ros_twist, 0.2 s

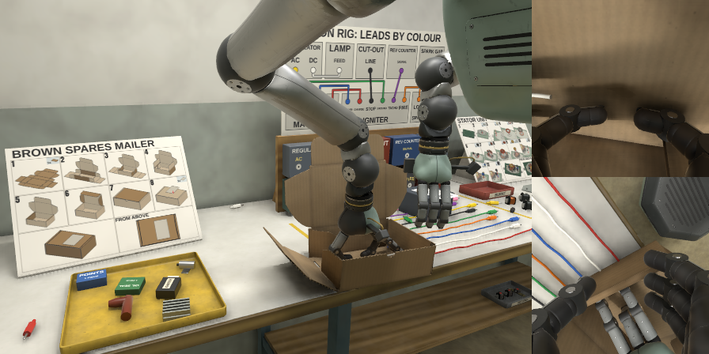R 388 -150 117, -1 0 -100, -84 54 0, 45, tips 0 -33 145, 23 30 147, 0 30 147, -23 30 146. L 453 -13 5, 13 -12 -98, 10 99 -11, 22, tips 0 21 128, 23 -103 129, 0 -19 130, -23 -103 129. Base. Camera -200 496 416, 89 -38 -25, -39 -92 -1

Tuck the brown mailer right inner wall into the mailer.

right_twist: {linear: {x: 0.004, y: -0.005, z: -0.008}, angular: {x: 0.00, y: 0.00, z: -1.24}}
right_gripper: {position: 0.045}
right_thumb: {thumb_x: 0.000, thumb_y: 0.000, thumb_z: 0.000}
right_index: {index_x: 0.000, index_y: 0.000, index_z: 0.000}
right_middle: {middle_x: 0.000, middle_y: 0.000, middle_z: 0.000}
right_ring: {ring_x: 0.000, ring_y: 0.000, ring_z: 0.000}
left_twist: {linear: {x: -0.004, y: 0.000, z: 0.002}, angular: {x: 0.00, y: 0.00, z: 0.00}}
left_gripper: {position: 0.027}
left_thumb: {thumb_x: 0.000, thumb_y: 0.000, thumb_z: 0.000}
left_index: {index_x: 0.000, index_y: 0.000, index_z: 0.000}
left_middle: {middle_x: 0.000, middle_y: 0.000, middle_z: 0.000}
left_ring: {ring_x: 0.000, ring_y: 0.000, ring_z: 0.000}
cmd_vel: {linear: {x: 0.000, y: 0.000}, angular: {z: 0.00}}
